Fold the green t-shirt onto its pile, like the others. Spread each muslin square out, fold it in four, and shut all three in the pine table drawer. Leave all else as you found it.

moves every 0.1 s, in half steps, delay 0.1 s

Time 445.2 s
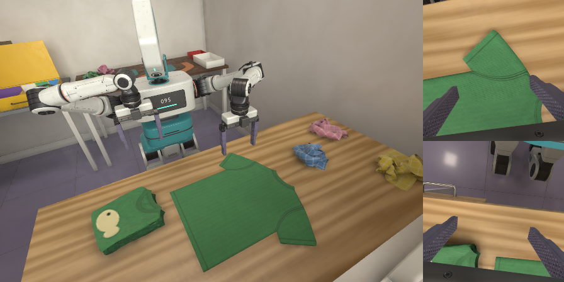C537 R422626421500600500592500540128e348572416 L520639418500600500591500540128e544583488

hold
B500500504
B500500515
B500500530
R502500501 L504500502 B500500545
B500500556
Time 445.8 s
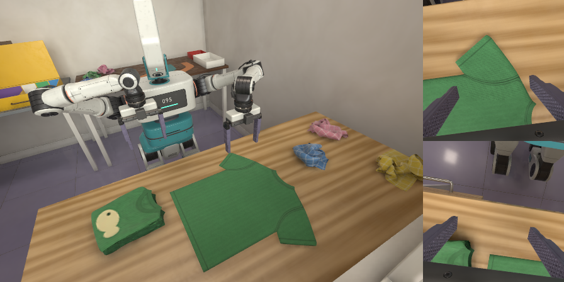C537 R428626421500600500589500546128e353572412 L526639424500600500589500546128e545583494

R502500501 B500500564
L499500502 B500500569
B500500571
B500500569
L500500500 B500500564
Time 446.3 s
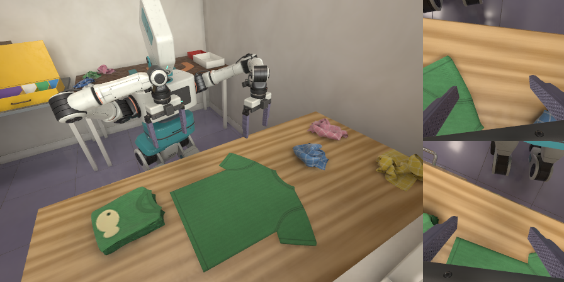C537 R452626425500600500574500567128e380571399 L545639453500600500574500567128e547583524

R500500500 B500500556
B500500544
B500500530
L499500497 B500500516
R498500499
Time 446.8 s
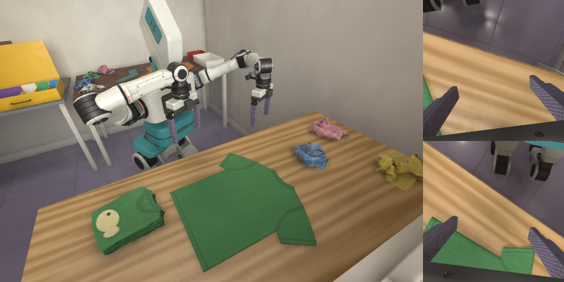C537 R466626432500600500562500578128e403571392 L554639475500600500562500579128e543583548

L499500497
R498500499
hold
hold
B501500500
B510500500
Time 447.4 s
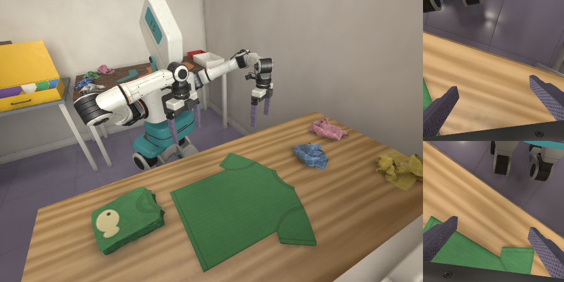C537 R466626432500600500562500579128e403572392 L554639475500600500562500579128e542583548

B524500500
B539500500
B550500500
B555500499
B554500499
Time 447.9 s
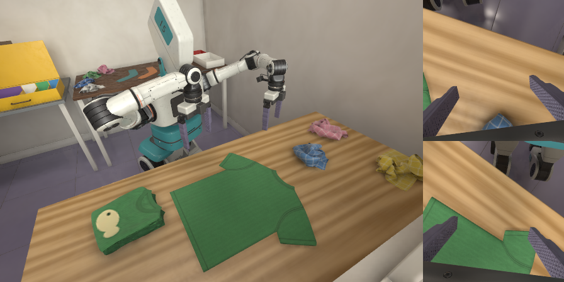C537 R481626420500600500562500579128e415572383 L568639463500600500562500579128e554583539

B548500500
B536500500
B521500500
B507500498
B499500489
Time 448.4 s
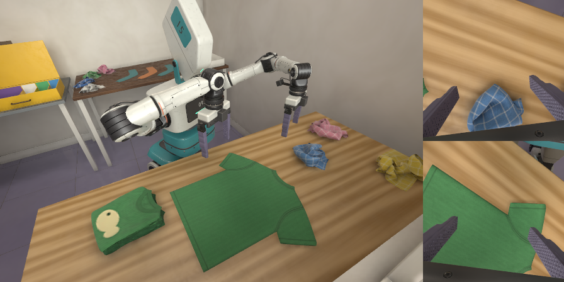C537 R497627407500600500562500578128e433572369 L584639451500600500562500579128e572583524

B498500474
L499500497 B499500460
R499500497 B500500448
R498500499 L499500497 B501500438
B501500431
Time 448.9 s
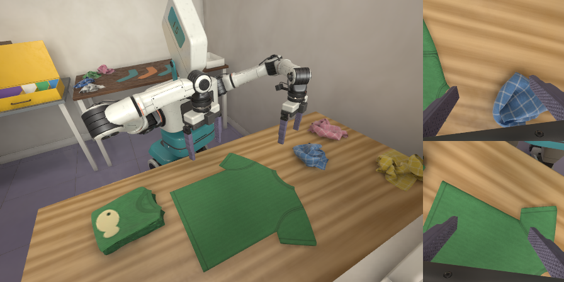C537 R484626403500600500572500569128e419572372 L576639434500600500572500569128e575583511

B500500428
B500500429
B500500433
R500500500 L500500500 B500500440
B500500449
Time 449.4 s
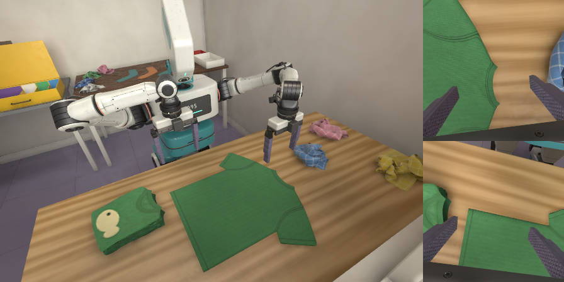C537 R460626398500600500588500548128e389572385 L557639403500600500588500548128e576583478

B500500461
L502500501 B500500475
hold
R503500499 L504500502
hold
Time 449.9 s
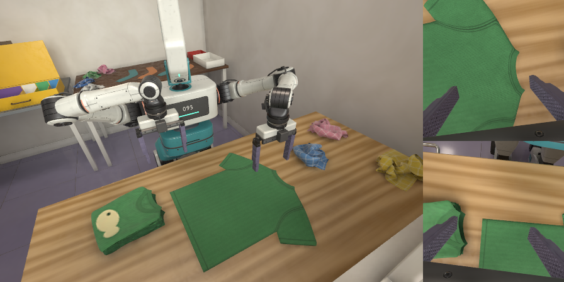C537 R450626397500600500592500539128e376572394 L548639393500600500592500539128e573583462

hold
hold
R506504488498500499496 L503502490498500499496
R514510473496500498490 L506506479495500497490
R517514462496500498500 L506508470493500496500
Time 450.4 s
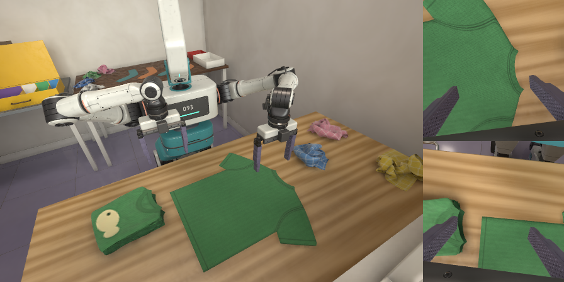C537 R451627396500600499592500539128e377572393 L548639392500600499592500539128e574583462

R521516454495498497483 L507508463493500496486
R524518447493498496500 L510510458491500495500
R527520442493500496491e518506491 L512512454489500495491
R530520437493500496500 L512512450488500496500
R532522433490498497491 L514512446487500495490
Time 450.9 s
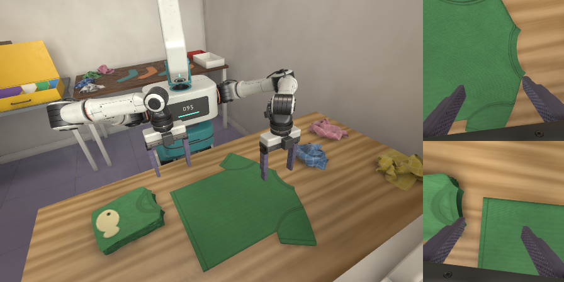C537 R458632382503600494592500539102e381575390 L551642381504599491592499539103e571584458

R534524428490498497500 L514512442487500495500
R536526424489500495490 L515512440488498494490
R537528422489500495500e529512488 L516514438486498493500
R538526421489498495490e530512489 L516514438483500494490
R538526421489498495500e533516488 L516514437485500495500
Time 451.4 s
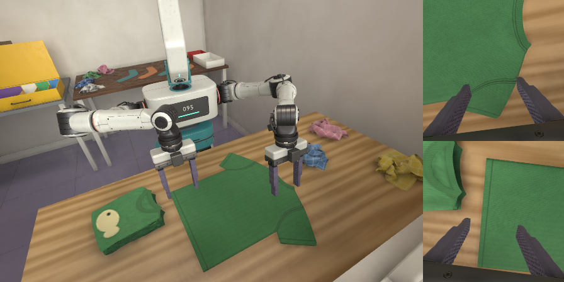C537 R467639361506599486591500541074e389578386 L555646364509597479592500540074e567587452

R538528421489498495490e536520487 L516514437486500493491
R538526421489498495500e539518489 L514512437486500493500
R537524422489500495492 L515512440485500495491
R535524426489500495500 L514512442485500495500
R533522430489498495492 L515512445486500493493
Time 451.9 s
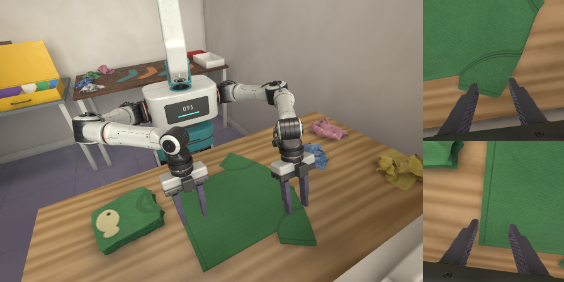C537 R477646340510597478591500542055e400583383 L559649348514593467592500540055e561591445

R533520436491498495500 L513510448488500494500
R530518441491500495495 L510510454489498495494
R526518448493500496500 L510508458489498495500
R523514454493498496496 L510506462490500497496
R520512461493498496500 L509506469492500498500
